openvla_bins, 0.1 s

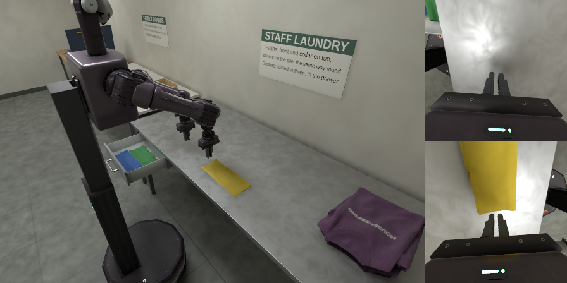R -20 80 1400, 3 84 54, -80 34 -49, 8. L -166 -19 1563, 3 85 53, 80 -34 49, 8. Base. Camera 1693, -4 -84 -54

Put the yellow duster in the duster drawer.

128 128 128 128 128 128 21 128 128 128 128 128 128 21 128 106 128
